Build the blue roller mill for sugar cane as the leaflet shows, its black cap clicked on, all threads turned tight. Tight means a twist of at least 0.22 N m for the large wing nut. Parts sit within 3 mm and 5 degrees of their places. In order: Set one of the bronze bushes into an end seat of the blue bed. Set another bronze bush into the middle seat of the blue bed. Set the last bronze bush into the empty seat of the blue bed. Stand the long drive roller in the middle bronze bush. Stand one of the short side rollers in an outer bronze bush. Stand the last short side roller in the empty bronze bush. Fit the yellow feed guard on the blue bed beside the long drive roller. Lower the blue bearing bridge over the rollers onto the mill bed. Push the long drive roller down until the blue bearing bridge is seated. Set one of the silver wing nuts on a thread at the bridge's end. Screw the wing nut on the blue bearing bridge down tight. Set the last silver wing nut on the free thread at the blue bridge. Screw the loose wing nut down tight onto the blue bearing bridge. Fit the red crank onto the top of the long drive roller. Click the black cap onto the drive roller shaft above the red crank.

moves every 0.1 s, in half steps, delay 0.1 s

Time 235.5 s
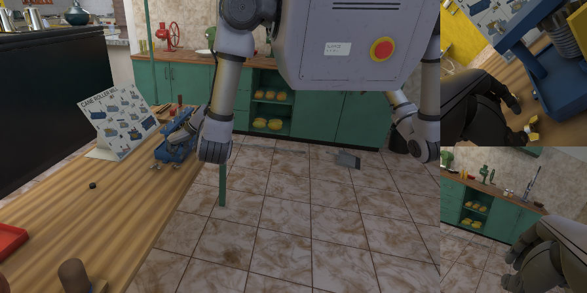C529 R649582524486592538542471586014t515532624i522561625m505561625r489540566l473538560e648589415 L454646492495599486598502481013t515473624i522434625m505457574r489460566l473462559e493591413

L503494499480520483500
L506498499482516487500
L503500499488512490500
L503500499491508492500
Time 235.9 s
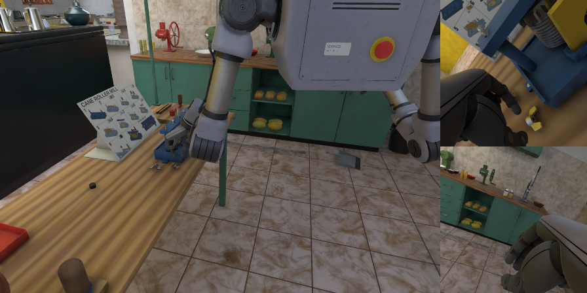C529 R649582524486592538542471586014t515532624i522561625m505561625r489540566l473538560e648589415 L455645491504596472594487468013t515473624i522434625m505457574r489460566l473462559e490590415

hold
hold
hold
L502522501
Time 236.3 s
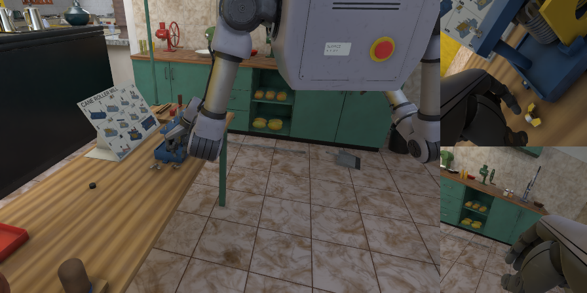C529 R649582524486592538542471586014t515532624i522561625m505561625r489540566l473538560e648589415 L456645491505595470593484467013t515473624i522434625m505457574r489460566l473462559e489590416

L501542503
L502546501499498502500
L499540502
L499534502
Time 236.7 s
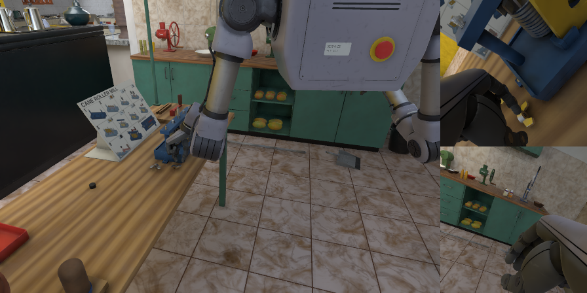C529 R649582524486592538542471586014t515532624i522561625m505561625r489540566l473538560e648589415 L456652491505595469593485468013t515473624i522434625m505457574r489460566l473462560e491591418

L500530500
L501518498
hold
hold
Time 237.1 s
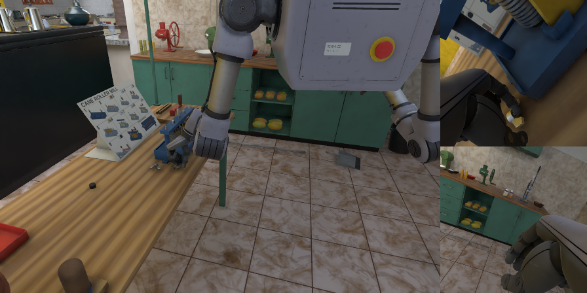C529 R649582524486592538542471586014t515532624i522561625m505561625r489540566l473538560e648589415 L456657491505595469593485468013t515473624i522434625m505457574r489460566l473462560e492591418

Lt500499500i500501500
Lt500496500i500504500
hold
Lt500496500i500504500
Lt500497500i500504500
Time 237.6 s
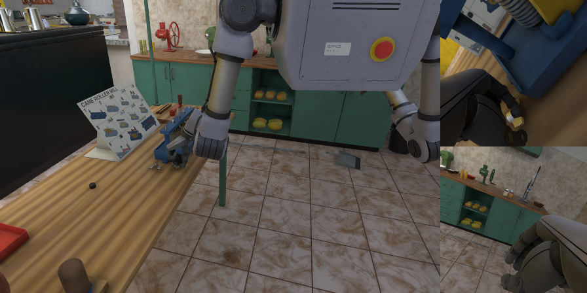C529 R649582524486592538542471586014t515532624i522561625m505561625r489540566l473538560e648589415 L456657491505595469594485468008t515470624i522437625m505457574r489460566l473462560e492591418

Lt500497500i500504500
Lt500497500i500504500
Lt500497500i500504500
Lt500497500i500505500
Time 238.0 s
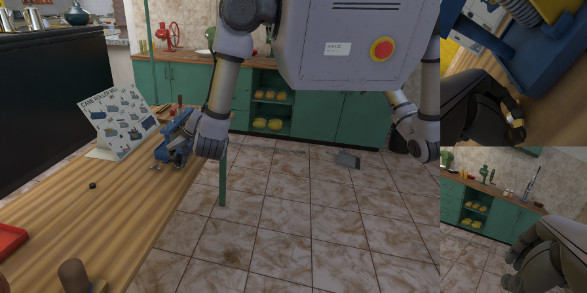C529 R649582524486592538542471586014t515532624i522561625m505561625r489540566l473538560e648589415 L456657491505595469594485468003t515467624i521441626m505457574r489460566l473462560e492591418

Lt500499499i500502499
Lt500493498i499507497m500500498r500500498l500500499
Lt501489496i499510495m500500497r500500497l500500497
Lt501488497i499511496m500500497
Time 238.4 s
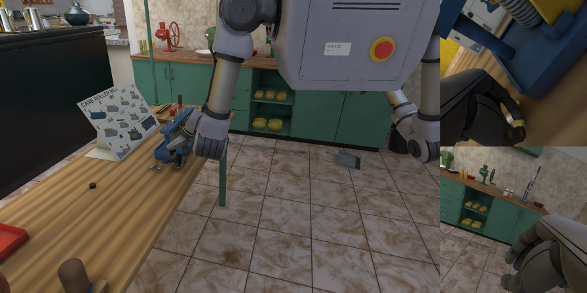C529 R649582524486592538542471586014t515532624i522561625m505561625r489540566l473538560e648589415 L456657491505595469594485468001t515466624i521443625m505457573r489460565l473462559e492591418

Lm500500497r500500497
Lt503488497m500500497r500500497l500500498
Lt503488496i499512495m500500497l500500498
Lt503487496i499513495m500500497r500500497l500500498
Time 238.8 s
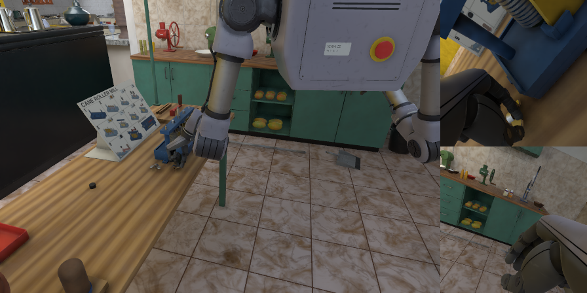C529 R649582524486592538542471586014t515532624i522561625m505561625r489540566l473538560e648589415 L456657491505595469594485468000t514464624i521443625m505457569r489460561l473462556e492591418

Lm500500497l500500498
Li499514495m500500497r500499497l500499498
L500498500i499514494m500500497l500499498
L499486497502504501500t504486495r500499498l500499498
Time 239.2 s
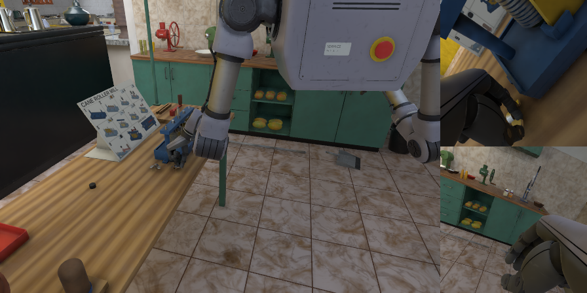C529 R649582524486592538542471586014t515532624i522561625m505561625r489540566l473538560e648589415 L456657491505595469594485468000t514464624i521444625m505456566r488459558l473462553e492591418

L498474489503508502500i499514494m500499498r500499498
L495470473506518506500t504485495i499514494l500499499
L494474461509526508500i499515494r500499499l500499499
L494486454511532512500t504484494m500499499
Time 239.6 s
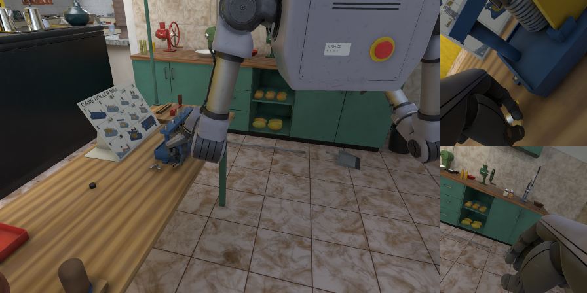C529 R649582524486592538542471586014t515532624i522561625m505561625r489540566l473538560e648589415 L455652487499596472591489459000t514464624i521444625m505456563r488458556l472461552e490590408

L492498450511534512500i499516493r500499500l500499499
L492504450511534512500
L492504450512534510500
L492504450512536510500
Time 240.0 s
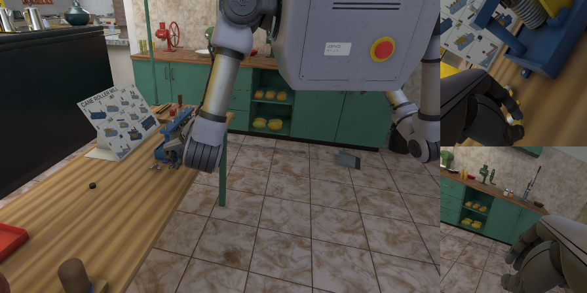C529 R649582524486592538541471586014t515532624i522561625m505561625r489540566l473538560e648589415 L452652476484597484576502436000t514464624i521444625m505455562r488457556l472460551e487584389

L490504449514536511500
L490506449514536511500
L490506449512534510500
L491506454511530509500
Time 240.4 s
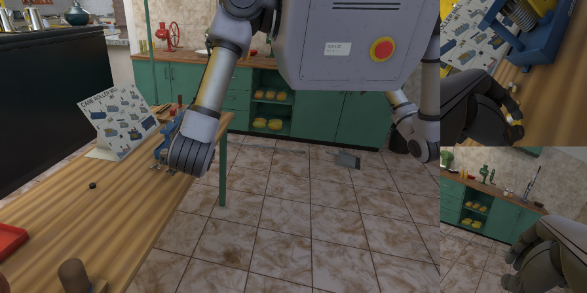C529 R649582524486592538541471586014t515532624i522561625m505561625r489540566l473538560e648589415 L450652468474597496559513420000t514464624i521444625m505455562r488457556l472460551e480573374

L494508465509524508500
L497520479505516503500
L499530490502508501500
L499526497
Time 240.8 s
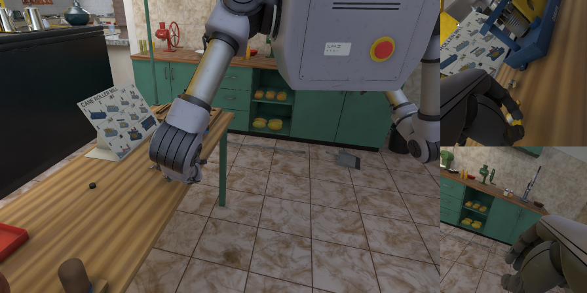C529 R649582523486592538542471586014t515532624i522561625m505561625r489540566l473538560e648589415 L449655462470595505546519413000t514464624i521444625m505455562r488457556l472460551e476569371

L500518500
L500510500
hold
L500500500
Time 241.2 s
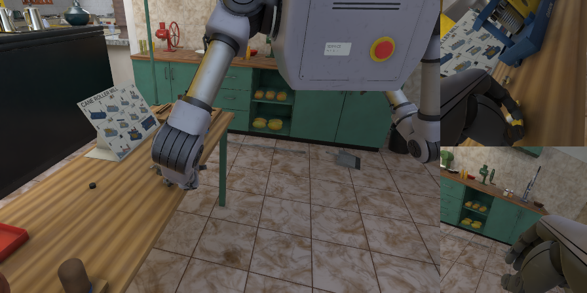C529 R649582524486592538542471586014t515532624i522561625m505561625r489540566l473538560e648589415 L449658461470595506545519413000t514464624i521444625m505455562r488457556l472460551e477570372

hold
Lt504488496i499512495
Lt501496499i499504499
Lt500501500i500499500
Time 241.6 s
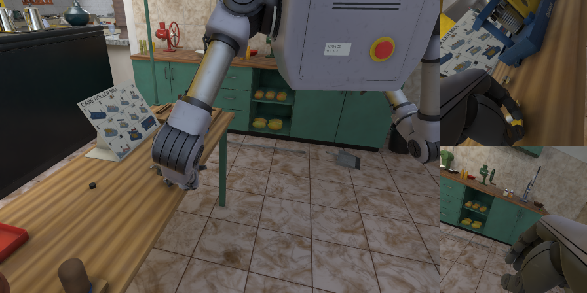C529 R649582524486592538542471586014t515532624i522561625m505561625r489540566l473538560e648589415 L449658461470595506545519413000t514464624i521444625m505455562r488457556l472460551e477570372

hold
Lt500501500i500499500
Lt500501500
Lt500503500i500498500
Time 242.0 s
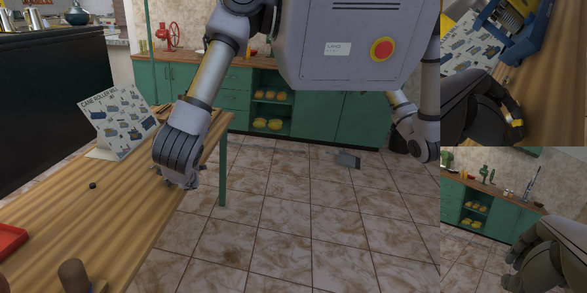C529 R649582524486592538542471586014t515532624i522561625m505561625r489540566l473538560e648589415 L449658461470595506545519413002t514466624i521441626m505455562r488457556l472460551e477570372

Lt501508500i501493499m500501503r500501503l500501502
Lt501509500i501492499m500502507r500501505l501502505
L500500500t501510501i500495500m500502507r500501505l501503506
Lt501508501m500501507r500501505l500502506
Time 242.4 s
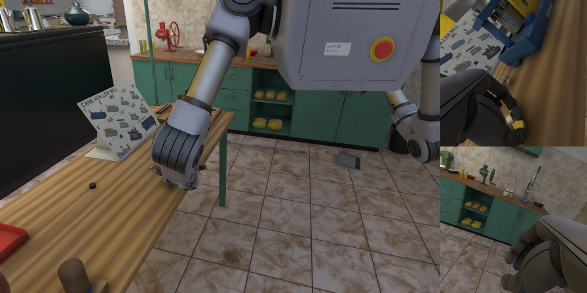C529 R649582524486592538542471586014t515532624i522561625m505561625r489540566l473538560e648589415 L449658462470595506545519413010t514471623i522435625m505456567r488458559l473461554e477570372

Lt501507501m500500505r500501505
Lt501507501r500501504l500500503
Lm500499502r500501503
L501498498t501509501i500497500
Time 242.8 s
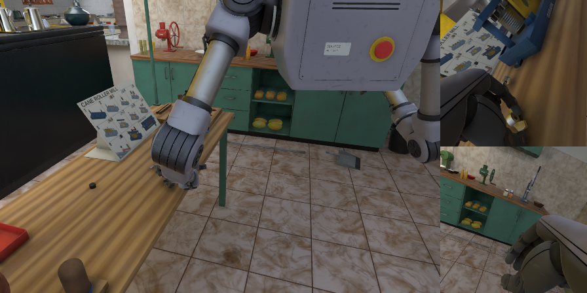C529 R649582524486592538542471586014t515532624i522561625m505561625r489540566l473538560e648589415 L448658462470595506545519413013t515474623i522435625m505457573r489459565l473463559e477570372

L500478500498500503500t501513501i501493500m500500501
L501458503496498510500t501516500i501490500
L500460507491498518500t500510500i501489500
L501476510486496526500t499506500i501489500
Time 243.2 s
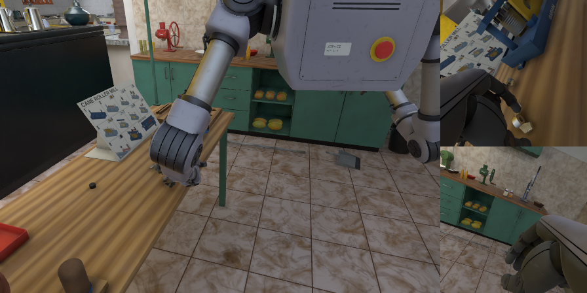C529 R649582523486592538542471586014t515532624i522561625m505561625r489540566l473538560e648589415 L448652462466594503545520413031t516488624i523427625m505457574r489460566l473463559e478569370

L501486513482496531500t499503500i501491500
L503488514481496533500
L500490512481496530500
L498492511481496530500i500499500
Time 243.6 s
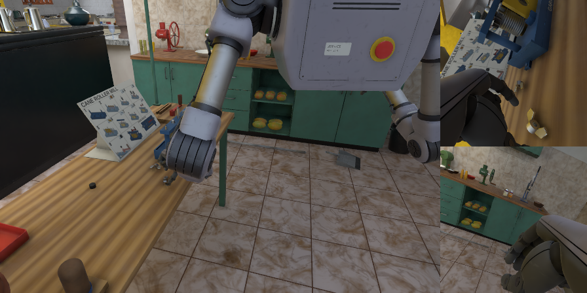C529 R649582524486592538542471586014t515532624i522561625m505561625r489540566l473538560e648589415 L448649464447584491543518412040t515492624i524416625m505457574r489460566l473463559e487576375

L499492513481498530500
L500492512482498529500
L499494509485498524500
L498496506491498518500
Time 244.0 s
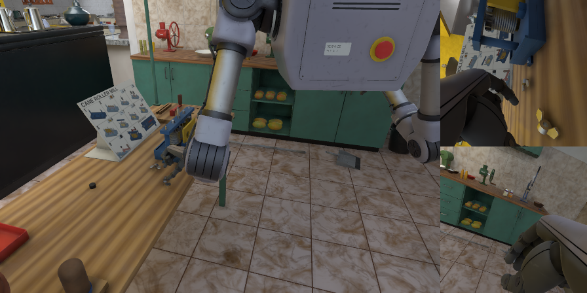C529 R649582524486592538542471586014t515532624i522561625m505561625r489540566l473538560e648589415 L447647466431569479542515410041t515492624i524416626m505457574r489460566l473463559e494582381

L501498503496498510500
L500500500498498503500
hold
hold
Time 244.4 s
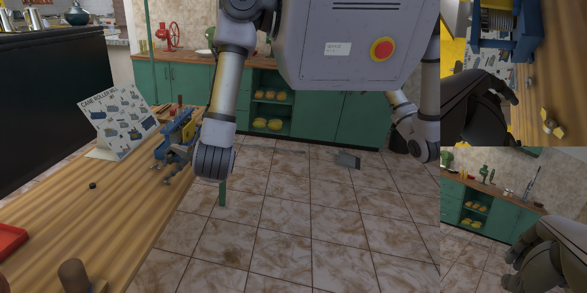C529 R649582524486592538542471586014t515532624i522561625m505561625r489540566l473538560e648589415 L447646466427564476542514410041t515492624i524416626m505457574r489460566l473463559e495583382

L506496509506496502500t500499500i500502500
L514492516512488503500t500495500i500506500
L511494516518482505500t500492500i499509500
L502498511523478505500t500489500i499511500
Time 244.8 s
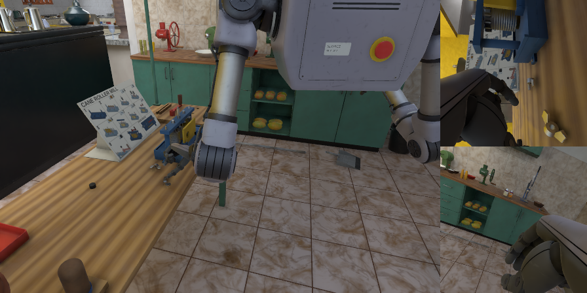C529 R649582524486592538542471586014t515532624i522561625m505561625r489540566l473538560e648589415 L449645468427564476546520414037t515490624i524420626m505457574r489460566l473463559e498584385

L494502506525476506500t500490500i499511500
L494502506525476506500t500492500i500505500
L496500507523476508500t500492500i500505500
L496500507523474508500t500501500
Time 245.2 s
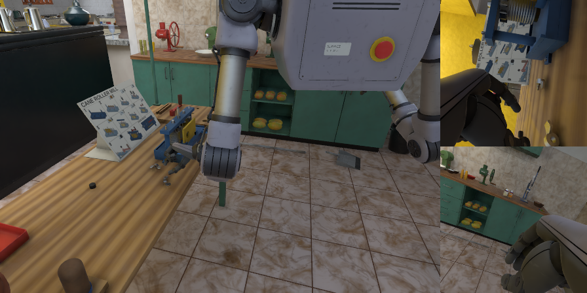C529 R649582524486592538542471586014t515532624i522561625m505561625r489540566l473538560e648589415 L448645469429566475559536428020t515479624i522430626m505457574r489460566l473463559e500587391

L495500508522476507500t500496499i499510498m500500498r500500499l500500499
L494500506522478507500t500499500i500502500m500499500r500500501l500499500
L487500499518482505500t500496500m500500501r500500501l500499500
L482500491514486504500t500499500i500499500m500500501r500500501
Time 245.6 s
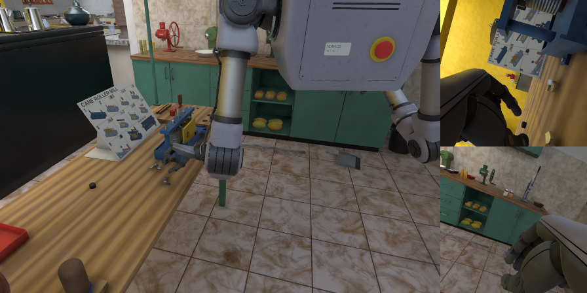C529 R649582524486592538542471586014t515532624i522561625m505561625r489540566l473538560e648589415 L447645471429566474567550445014t515476624i522436625m505456573r489460566l473462559e501589397

L485500493t500493499i499507498m500500499r500500498l500500499
Lt500499500i500499500m500500499r500500499l500501500
L500500500t500496500i500502500
Lt500502501i501495502m500500501r500500501
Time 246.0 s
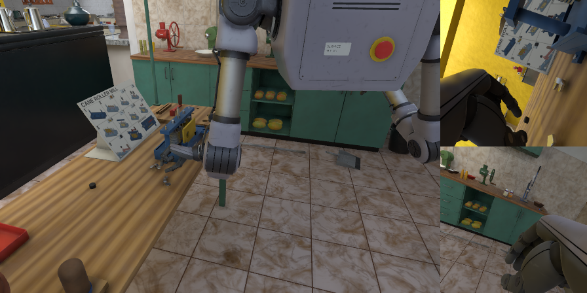C529 R649582524486592538542471586014t515532624i522561625m505561625r489540566l473538560e648589415 L444645470430566474569553451010t515472624i522438625m505456573r489460565l473462559e500589397

Li500497501
hold
L500510500500496500500
L498530499500492500500
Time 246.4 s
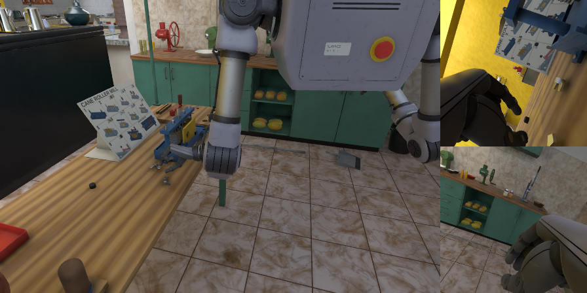C529 R649582524486592538542471586014t515532624i522561625m505561625r489540566l473538560e648589415 L444645469430566474569553451013t515473625i522434626m505456574r489460566l473463559e500589398

L498544499500490500500
L498542499500492500500
L500536500500494500500
L500532500
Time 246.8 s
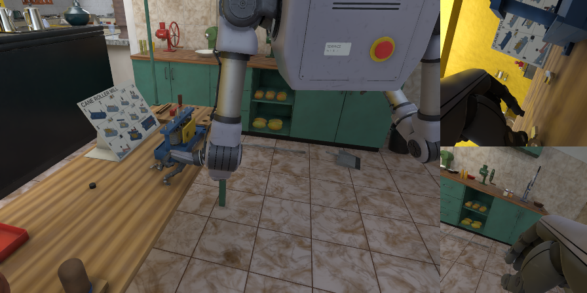C529 R649582524486592538542471586014t515532624i522561625m505561625r489540566l473538560e648589415 L444653469431566470571554455013t515473625i522434626m505456574r489460566l473463559e502591405

L501524498
L501512498
hold
hold
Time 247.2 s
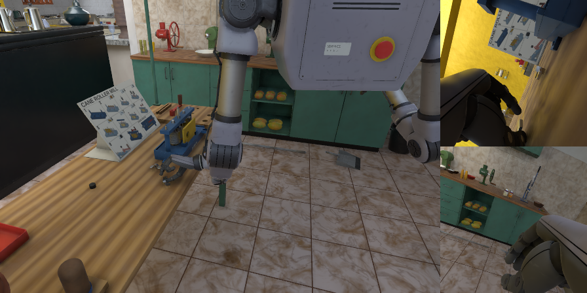C529 R649582524486592538542471586014t515532624i522561625m505561625r489540566l473538560e648589414 L444657469431566469572554455011t514471624i522434626m505456574r489460566l473463559e502591407

L498502499t502498501i500504500
Lt501496501i499506500
hold
Lt501495500i499506500
